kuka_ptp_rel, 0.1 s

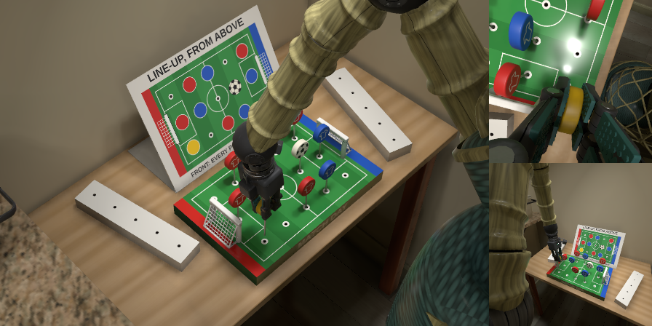R joints 148 -6 13 126 -23 -27 134, 569 -125 172, -3 -16 -99, -99 13 1, 14. Torso joints 668. Camera 10 686 1462, 39 -52 -76, -79 -61 0

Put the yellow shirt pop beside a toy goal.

PTP_REL {A1 -0.53, A2 -0.16, A3 -0.21, A4 -0.10, A5 0.10, A6 0.38, A7 -0.01}
GRIP(11.5)
